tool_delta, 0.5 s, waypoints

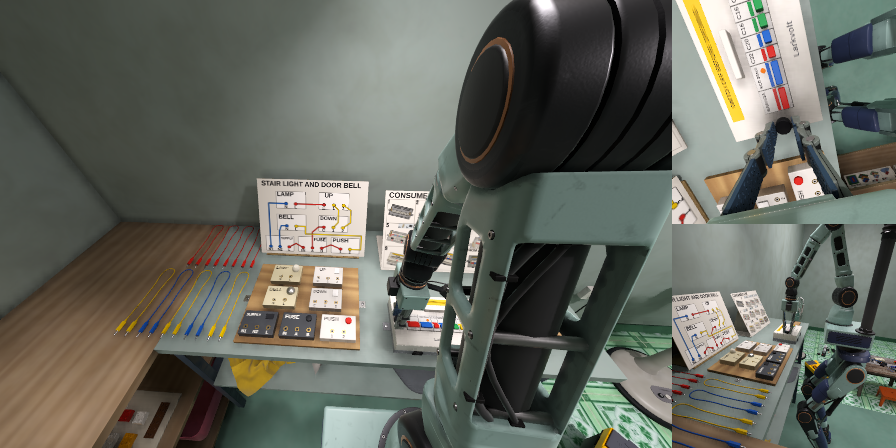R 177 608 310, 1 100 0, -6 0 -100, 27. Base. Camera 695, 0 65 76, 100 0 0

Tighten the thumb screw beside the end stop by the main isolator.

R512498500500500500500 B500500500
